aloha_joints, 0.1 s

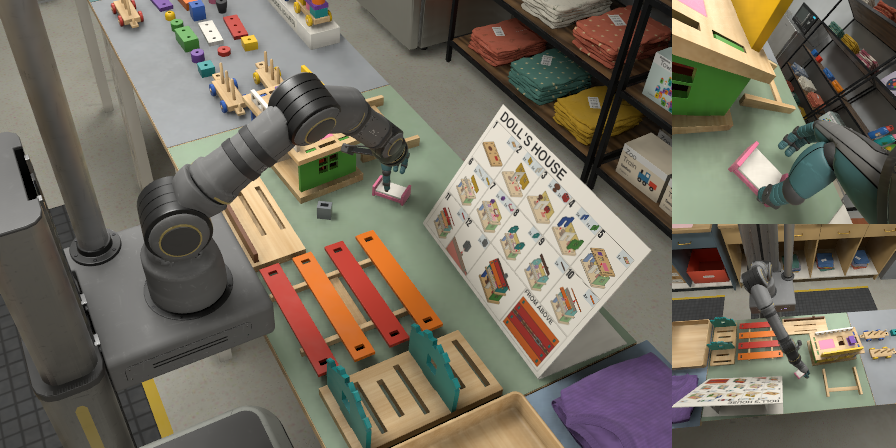R joints 8 50 27 94 -13 7 -20, 564 179 52, 0 0 -100, 80 60 0, 52, tips 12 7 105, 20 72 105, 5 72 106. Torso joints 578. Base. Camera -86 -856 1103, 32 64 -70, 90 -44 0
[0.132, 0.875, 0.475, 1.632, -0.221, 0.122, -0.355, 0.65, 0.012, 0.007, 0.105, 0.020, 0.072, 0.105, 0.005, 0.072, 0.106, 0.578, 0.000, 0.000, 0.000]

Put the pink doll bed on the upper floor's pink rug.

[0.122, 0.883, 0.464, 1.630, -0.220, 0.112, -0.350, 0.65, 0.012, 0.007, 0.105, 0.020, 0.072, 0.105, 0.005, 0.072, 0.106, 0.578, 0.000, 0.000, 0.000]
